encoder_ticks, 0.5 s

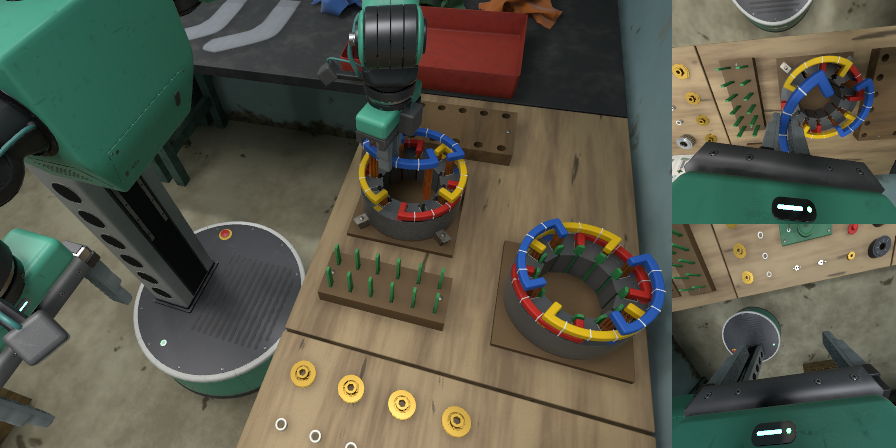R joints 10 123 5 127 -54 82 -147, 372 -398 360, 0 0 -100, 0 -100 0, 110. L joints 97 23 -90 99 -84 91 -119, 559 33 230, 0 0 -100, 24 97 0, 13. Torso joints 585. Base. Camera 679 -437 729, -26 53 -81, 94 32 -9
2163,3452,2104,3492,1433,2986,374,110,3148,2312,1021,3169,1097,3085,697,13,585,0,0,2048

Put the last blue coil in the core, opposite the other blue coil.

2164,3452,2103,3492,1433,2986,374,110,3127,2310,1008,3174,1075,3068,702,0,585,0,0,2048
